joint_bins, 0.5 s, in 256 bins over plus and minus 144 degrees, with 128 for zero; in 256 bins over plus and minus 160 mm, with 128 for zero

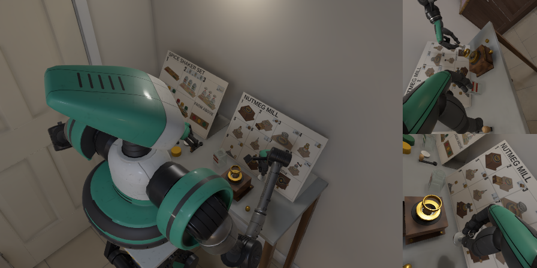R joints 17 13 -15 103 34 -83 -24, 474 -101 1016, -1 -1 -100, 69 72 -1, 3, tips 16 37 124, 23 54 125, 6 56 125, -10 41 58, -21 41 53. L joints -22 52 5 130 69 -56 -53, 353 218 1027, 31 2 -95, -33 94 -9, 62, tips 15 -8 124, 24 -86 125, 7 -86 125, -10 -40 66, -21 -39 60. Torso joints 436. Base. Camera -301 -532 2051, 51 51 -70, 70 -71 -1

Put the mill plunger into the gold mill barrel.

131 128 111 139 111 122 162 0 128 130 127 128 127 128 128 126 127 127 130 126 128 129 127 128 128 128 128 128 128 128 166 128 128 128 128 128 128 128 128 128 128 128 128 128 128 128 128 128 128 128
